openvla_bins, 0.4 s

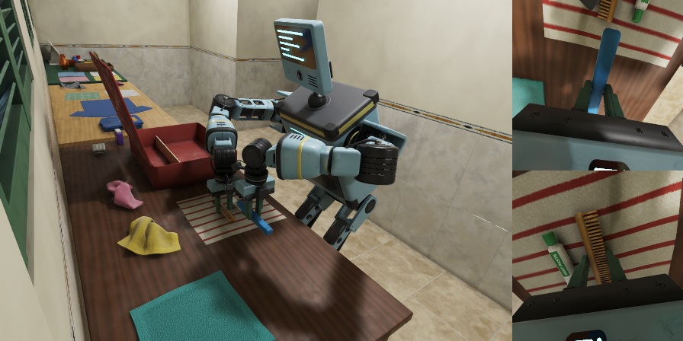R -120 140 1115, -6 89 45, -86 18 -47, 32. L -8 135 941, -6 89 46, 84 -20 50, 23. Base. Camera 654, 6 -89 -45

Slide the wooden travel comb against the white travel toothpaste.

134 128 131 129 120 125 69 128 128 128 128 128 128 48 128 128 128
